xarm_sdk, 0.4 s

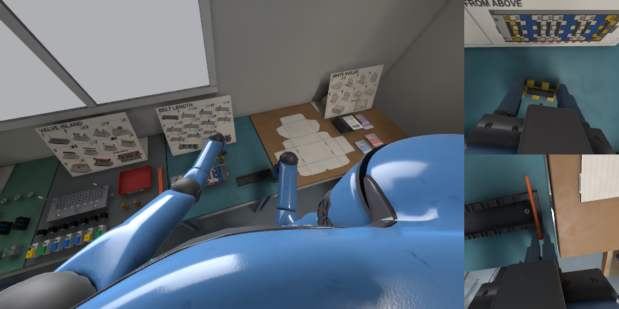R 358 -353 28, 0 0 -100, 0 -100 0, 9. L 617 -83 27, 25 -5 -97, -20 -98 0, 60. Base. Camera 98 -19 848, 51 -14 -85, -27 -96 0
right.set_servo_cartesian([358.2, -352.7, 28.5, -180.0, 0.2, 0.3])
right.set_gripper_position(78)
left.set_servo_cartesian([616.8, -82.6, 27.3, -179.8, -14.7, -11.7])
left.set_gripper_position(540)
base.move(0.0, 0.0, 0.0)

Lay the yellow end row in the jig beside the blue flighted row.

right.set_servo_cartesian([357.7, -352.5, 29.1, -180.1, 0.1, 0.3])
right.set_gripper_position(4)
left.set_servo_cartesian([616.4, -83.1, 28.3, -180.0, -14.9, -11.7])
left.set_gripper_position(67)
base.move(-0.1, 0.1, 0.0)
